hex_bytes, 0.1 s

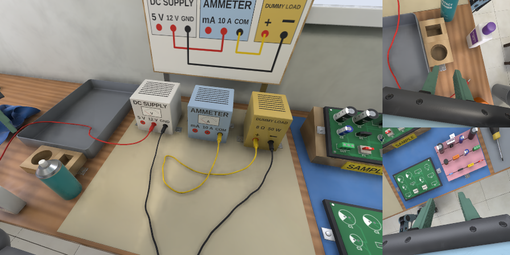R 535 169 -45, 10 97 23, 92 0 -39, 49. L -480 314 305, 34 91 -25, -61 0 -79, 31. Base. Head 14 44. Camera 1234, 0 69 72, 100 0 0

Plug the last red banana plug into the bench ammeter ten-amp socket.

8008008008008008008E077C8E584E769800944B8D800800800800800
